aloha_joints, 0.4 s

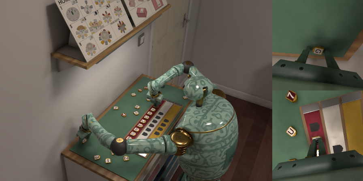R joints 118 29 -107 107 131 -113 17, 492 -160 39, 3 -27 -96, -99 -11 0, 8. L joints 109 49 -101 69 114 -83 41, 670 391 26, 27 -1 -96, 6 100 1, 51. Torso joints 209. Base. Camera -316 1269 1407, 45 -65 -61, -81 -59 3
[1.905, 0.859, -1.756, 1.205, 1.990, -1.442, 0.710, 0.46, 2.066, 0.506, -1.861, 1.871, 2.280, -1.969, 0.292, 0.07, 0.209, 0.000, 0.000, 0.000]

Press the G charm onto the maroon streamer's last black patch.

[1.904, 0.856, -1.755, 1.198, 1.992, -1.442, 0.706, 0.10, 2.055, 0.507, -1.863, 1.869, 2.269, -1.964, 0.288, 0.08, 0.209, 0.000, 0.000, 0.000]
